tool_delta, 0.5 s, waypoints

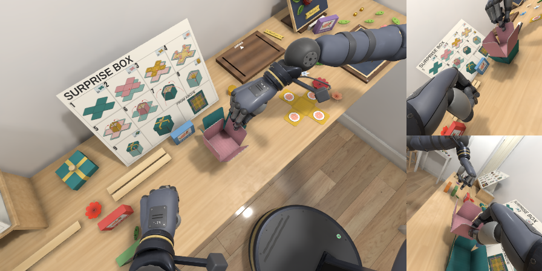R 67 489 248, -29 93 -22, -82 -37 -44, 0, tips 15 43 124, 16 54 125, 6 45 63, -10 43 56, -22 42 51. L -100 502 51, -2 98 20, 12 20 -97, 0, tips 21 -44 81, 17 -48 125, 6 -43 75, -10 -40 66, -23 -39 60. Base. Camera 653, -6 91 41, 100 6 0

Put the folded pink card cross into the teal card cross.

R438459485501498505500t502514495i503486494m500500500r500500500l500500500 L507480503500499497500t500500500i500500500m500500500r500500500l500501500 B500500500
